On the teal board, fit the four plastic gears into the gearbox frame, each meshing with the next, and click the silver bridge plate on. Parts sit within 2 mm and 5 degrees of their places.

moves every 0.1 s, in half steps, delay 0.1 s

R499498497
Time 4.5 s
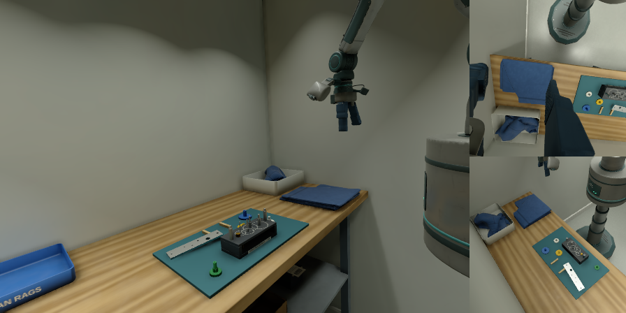C508 R606516472500600500419500441090e628384408

B501504505
B502513519
B503525538
B503536555
B504544565
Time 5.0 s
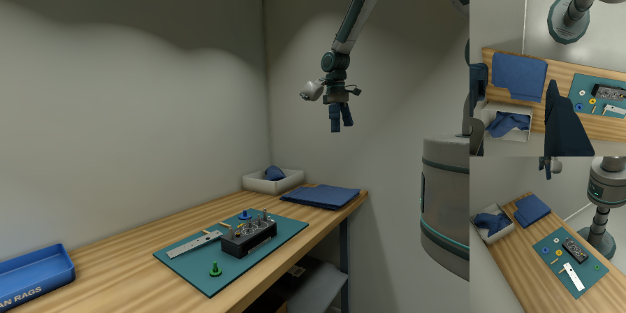C508 R593516466499600499423499436090e621384404

B504547569
B505545566
B504539557
B503528542
R506498501 B501515523
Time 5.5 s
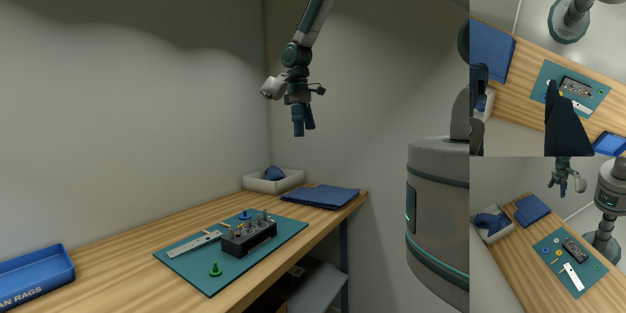C508 R552516439500600500439500421090e593384386

hold
hold
hold
hold
hold
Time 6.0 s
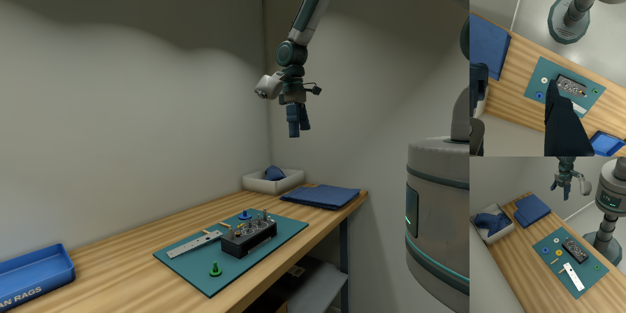C508 R549516437500600500441500419090e589384382

hold
hold
R478500481500516500460
R452504462499536502460
R423508439499556502460
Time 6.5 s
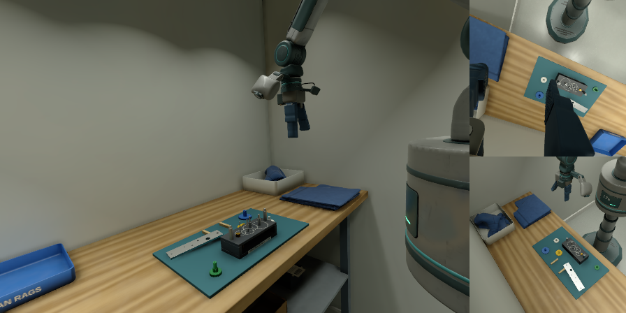C508 R546516434500600500435500424090e589384381

R406510427498568504500
R396514420497576505460
R394516421499578506470
R394518421499578506500
R394522419499578506500
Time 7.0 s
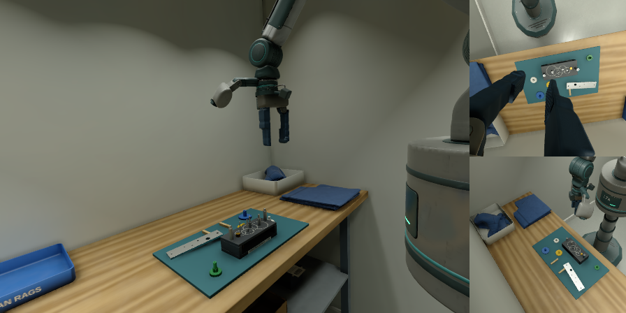C508 R522520417498600500403497475029e578386377

R394526419499578506500
R394532419501578507500
R395542422501578507500
R398552425501576507500
R405566431502570505500
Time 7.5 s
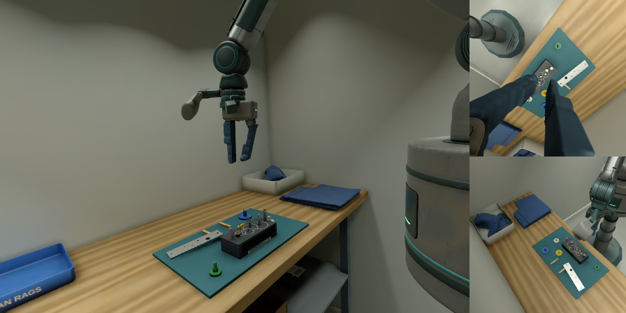C508 R496529397494600503409494541020e561393370

R416576438502562505500
R444576456503544504500
R469562477501526503500
R490534493
hold
